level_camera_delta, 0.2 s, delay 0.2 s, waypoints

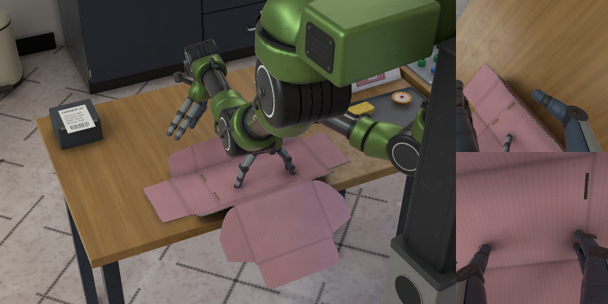R 78 1194 1425, 1 100 0, 92 -1 40, 126, tips 0 -76 145, 12 74 146, -12 74 146. L -115 1111 1535, -32 94 -12, 41 25 88, 93, tips 0 9 142, 12 -102 130, -12 -101 130. Base. Camera 2009, -1 62 79, 100 1 0

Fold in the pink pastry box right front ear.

R502514499500500502492t500503502i500492502m500496502 L408464451476544495500t500500500i500499499m500498498 B500500500
